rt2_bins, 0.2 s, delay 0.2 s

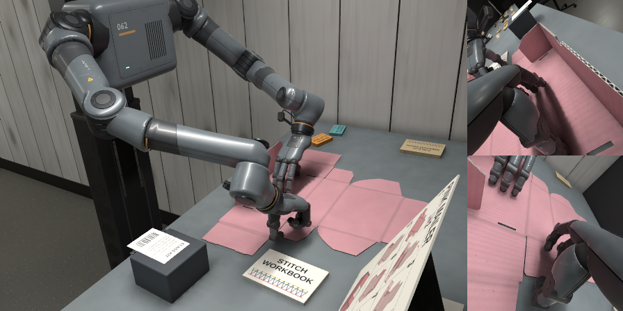R 662 -129 10, 3 8 -100, 31 95 9, 27, tips 17 16 107, 27 76 109, 6 44 75, -13 40 67. L 541 77 16, 0 -3 -100, -3 100 -3, 96, tips 17 12 121, 29 -106 123, 6 -107 124, -18 -107 121. Base. Camera 1089 -875 627, -55 72 -43, 81 58 -8

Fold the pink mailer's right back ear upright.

0 128 128 124 128 128 128 182 128 128 128 128 128 128 128 128 128 128 128 128 128 128 128 128 128 128 0 128 128 128 128 128 128 128 128 128 128 128 128 128 128 128
